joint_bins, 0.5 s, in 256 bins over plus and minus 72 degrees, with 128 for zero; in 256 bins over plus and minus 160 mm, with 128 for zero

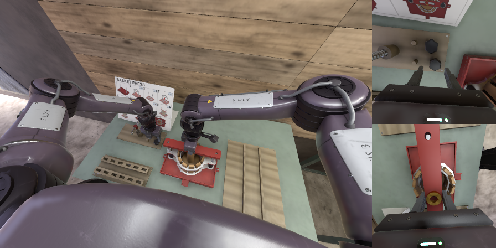R joints 93 -2 -113 90 -67 3 91, 399 66 207, 0 0 -100, -100 -1 0, 40. L joints 79 46 -123 80 -48 -2 -53, 469 314 66, 0 0 -100, 1 -100 0, 54. Torso joints 859. Base. Camera 127 21 795, 56 15 -82, 26 -97 0

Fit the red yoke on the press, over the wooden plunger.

126 127 127 126 129 127 127 0 128 128 128 128 128 128 128 124 128 128 128 128
